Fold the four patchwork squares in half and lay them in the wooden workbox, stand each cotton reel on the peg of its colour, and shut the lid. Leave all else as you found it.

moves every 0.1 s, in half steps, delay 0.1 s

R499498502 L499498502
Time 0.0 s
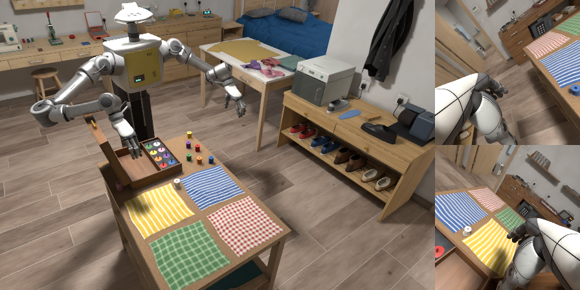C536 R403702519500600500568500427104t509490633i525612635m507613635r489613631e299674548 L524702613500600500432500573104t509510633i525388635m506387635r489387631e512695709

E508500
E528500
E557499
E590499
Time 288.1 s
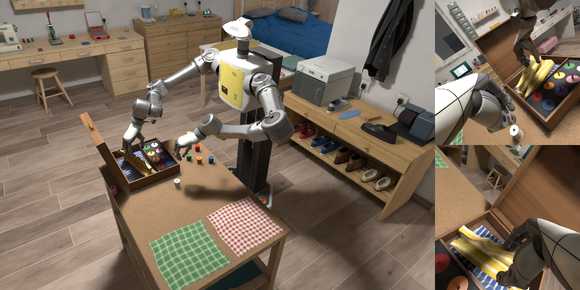C536 R398730551512598513434517427049t513518634i525584635m507583635r489584631e412690652 L458721532480598505593517532005t517460634i524440635m507439635r489439632e561648489

hold
hold
R502494504
R502488504
R502480504
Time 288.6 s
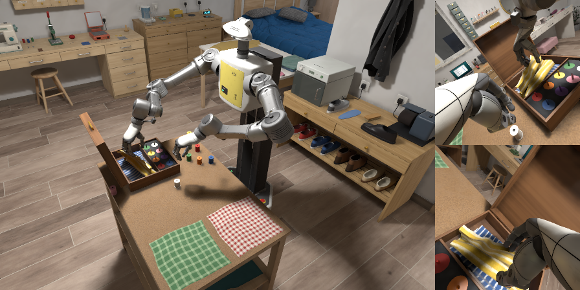C536 R398729551512598513434517427049t513518634i525584635m507583635r489584631e412690652 L458721532480598505593517532005t517460634i524440635m507439635r489439632e561648489

R502476504
R500474500500496500500
R497472493500492500500
R493476485500486500500
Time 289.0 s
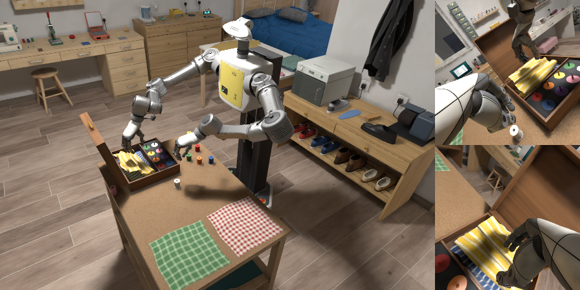C536 R398724551511598513436517425049t513518634i525584635m507583635r489584631e411688651 L458721532480598505593517532005t517460634i524440635m507439635r489439632e561648489

R490486479500482500500
R488496479500484500500
R488500482497488501500
R491502489497492501500
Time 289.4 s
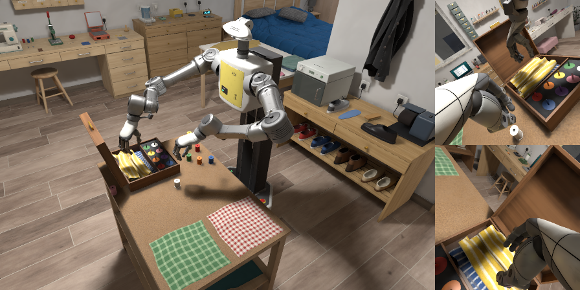C536 R396722546510598515444518419049t513518634i525584635m507583635r489584631e411684648 L458721532480598505593517532005t517460634i524440635m507439635r489439632e561648489

R496502492500494500500
hold
hold
hold
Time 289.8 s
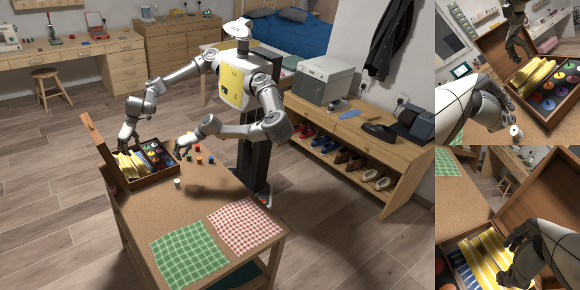C536 R395723544509598515447518417049t513518634i525584635m507583635r489584631e411684646 L458721532480598505593517532005t517460634i524440635m507439635r489439632e561648489

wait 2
R499500504496502502500t501504500i500497500m500497500r500497500
R498502503494506505500t501506500i500495500m500495500r500495500
R495504507491510506500
R493508507490514508500t501504500i500496500m500496500r500495500
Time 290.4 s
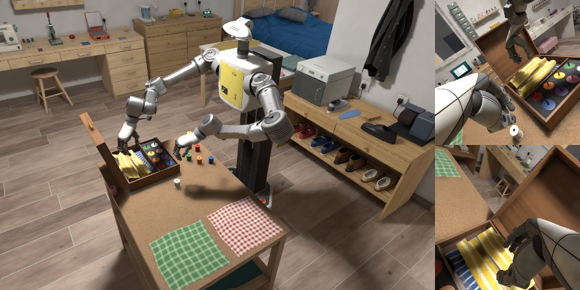C536 R395723545508599513446516417046t514520634i525582635m507582635r489583631e411685647 L458721532480598505593517532005t517460634i524440635m507439635r489439632e561648489

R493514507486518510500t500507499i500496500r500497500
R491518506484520513500t500499500i500499500m500499500r500499500
R490526508484520513500t500503500i500498500m500499500r500499500
R489532509485520514500t500498500i500501500
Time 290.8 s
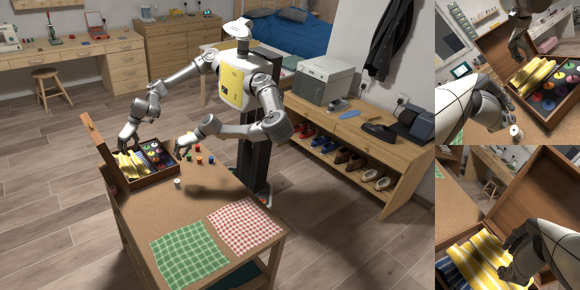C536 R392726545502600503435503424033t515527634i525576635m507577635r489577631e412691651 L458721532480598505593517532005t517460634i524440635m507439635r489439632e561648489

R488540507487522513500t500499500i500500501e518538512
R489548505487522513500i500501500e522540507
R491554503488520511500r500501500e524542504
R493554503490516510500
